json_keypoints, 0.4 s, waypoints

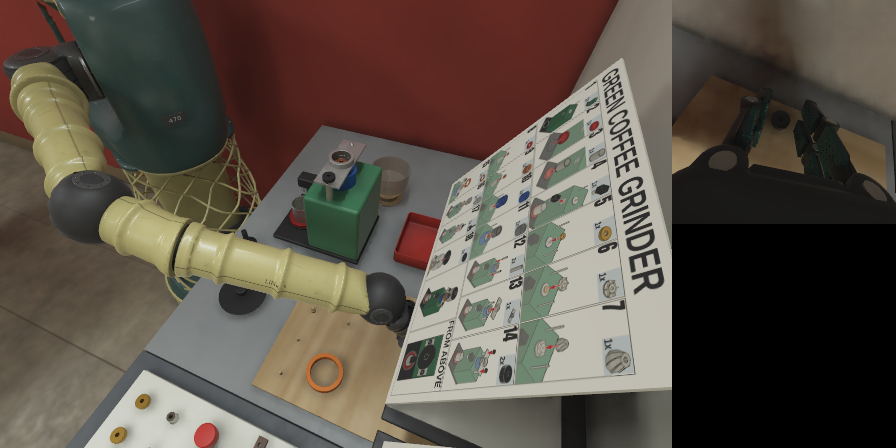R 1042 241 808, 55 48 -68, 65 -76 0, 41. Camera 1130 -86 1491, -56 35 -75, 55 84 -2
{"arm": {"points": [976.0, 183.4, 890.2, 1022.3, 263.6, 808.1, 1061.9, 217.7, 808.1]}}

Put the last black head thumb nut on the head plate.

{"arm": {"points": [981.6, 189.4, 882.2, 1028.4, 269.7, 800.4, 1068.0, 223.7, 800.4]}}
